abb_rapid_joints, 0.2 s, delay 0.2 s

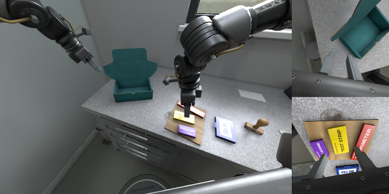R joints 135 24 -118 130 -71 35 -57, 380 -233 86, -11 -22 -97, 90 -44 0, 67. L joints 133 25 -126 87 -48 37 -72, 621 171 184, 22 -35 -91, -81 -58 2, 30. Torso joints 635. Base. Head -8 44. Camera 130 -11 425, 71 -10 -70, -14 -99 0
T_ROB_R: MoveAbsJ [135.1,24.1,-118.2,130.2,-70.8,34.8,-57.2], vmax, fine, tool0;
T_ROB_R: g_MoveTo 67.4;
T_ROB_L: MoveAbsJ [133.5,25.5,-125.7,86.7,-47.8,37.0,-72.2], vmax, fine, tool0;
T_ROB_L: g_MoveTo 30.4;
Set_torso [634.7];
Set_base [0.0,0.0,0.0];
Set_head [-8.1,44.1];

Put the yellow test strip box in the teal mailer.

T_ROB_R: MoveAbsJ [128.2,23.3,-120.9,132.0,-68.2,26.3,-51.6], vmax, fine, tool0;
T_ROB_L: MoveAbsJ [133.5,25.5,-125.7,86.7,-47.8,37.0,-72.1], vmax, fine, tool0;
